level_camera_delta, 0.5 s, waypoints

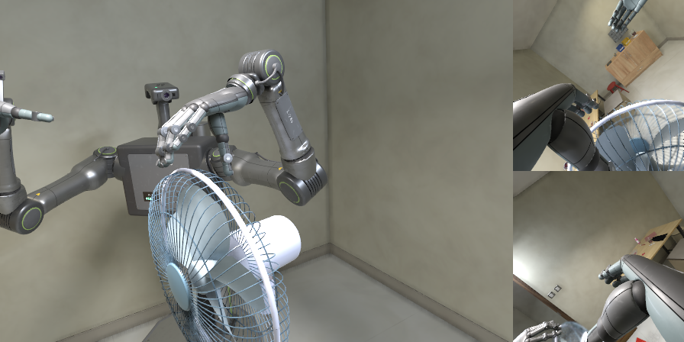R -500 54 727, 93 16 -32, -32 -4 -95, 114, tips 18 -13 147, 25 124 148, 5 125 149, -15 125 145, -33 123 122. L -125 155 650, -16 92 -35, 81 32 49, 114, tips 17 11 147, 25 -123 149, 4 -123 149, -15 -123 145, -34 -122 123. Camera 1460, -2 26 97, 100 7 0

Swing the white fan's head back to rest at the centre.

R500500500500500500500 L514412560500500500500t500499500i500499500m500500500r500501500l500500500
